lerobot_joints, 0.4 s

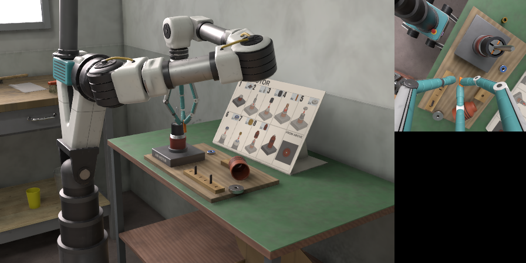R joints 110 46 -83 131 -75 96 -94, 333 -108 1005, 6 0 -100, 100 0 6, 7, tips 0 -17 200, 6 3 200, -6 3 200. Torso joints 288. Camera -433 -1378 1424, 52 80 -30, 84 -54 0
{"j1.pos": 109.6, "j2.pos": 45.9, "j3.pos": -83.2, "j4.pos": 130.9, "j5.pos": -74.7, "j6.pos": 96.4, "j7.pos": -93.9, "grip.pos": 4, "thumb_x.pos": 0.0, "thumb_y.pos": -16.6, "thumb_z.pos": 199.7, "index_x.pos": 6.0, "index_y.pos": 3.2, "index_z.pos": 199.6, "middle_x.pos": -6.1, "middle_y.pos": 3.3, "middle_z.pos": 199.6, "t1.pos": 287.6}

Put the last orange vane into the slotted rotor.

{"j1.pos": 114.8, "j2.pos": 28.6, "j3.pos": -82.0, "j4.pos": 121.0, "j5.pos": -71.7, "j6.pos": 96.1, "j7.pos": -86.7, "grip.pos": 0, "thumb_x.pos": 0.0, "thumb_y.pos": -17.3, "thumb_z.pos": 200.1, "index_x.pos": -0.9, "index_y.pos": 2.1, "index_z.pos": 197.5, "middle_x.pos": 0.4, "middle_y.pos": 3.0, "middle_z.pos": 197.8, "t1.pos": 288.9}
